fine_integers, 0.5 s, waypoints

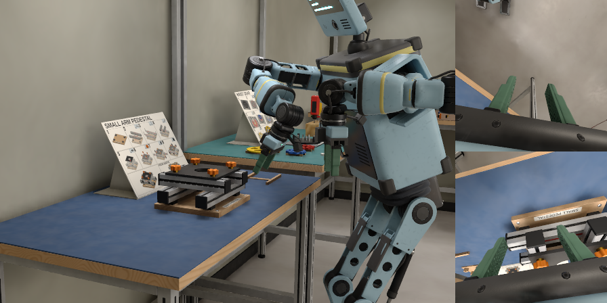R 401 5 134, 37 -25 -89, 56 83 0, 80. L 301 415 211, 0 0 -100, 3 100 0, 48. Base. Camera 823 1861 525, -16 -97 -17, -99 16 1
40055,548,13421,7837,25700,-1889,7977,30133,41523,21142,-521,-31380,30,4790,0,0,0

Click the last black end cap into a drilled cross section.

32513,5634,17981,9055,29890,-182,7977,30107,41557,21143,-517,-31380,25,4790,-17,7,2
